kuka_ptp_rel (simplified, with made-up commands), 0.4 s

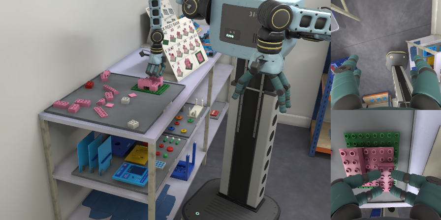R joints 13 126 -110 128 129 6 117, 12 -490 54, 1 -2 -100, -98 -22 -1, 16, tips 19 -16 107, 19 16 107, -19 15 108, -19 -14 108. L joints 106 48 -94 91 -79 98 -47, 505 235 328, 0 0 -100, 0 -100 0, 112, tips 19 66 131, 19 -66 131, -19 -66 131, -19 66 131. Torso joints 756. Base. Camera 1358 523 728, -73 -51 -45, -58 81 2

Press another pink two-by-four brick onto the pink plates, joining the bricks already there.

R: PTP_REL {A1 -0.89, A2 4.66, A3 4.74, A4 1.70, A5 -3.89, A6 -4.70, A7 -3.34}
R: GRIP(17.1)
R: SET_thumb({thumb_x 0.0, thumb_y -0.9, thumb_z 1.1})
R: SET_index({index_x 0.0, index_y 0.0, index_z 1.1})
R: SET_middle({middle_x 0.0, middle_y 1.3, middle_z 0.7})
R: SET_ring({ring_x 0.0, ring_y -2.3, ring_z 0.6})
L: PTP_REL {A1 -0.03, A2 -0.13, A3 -0.02, A4 -0.03, A5 -0.03, A6 -0.03, A7 0.09}
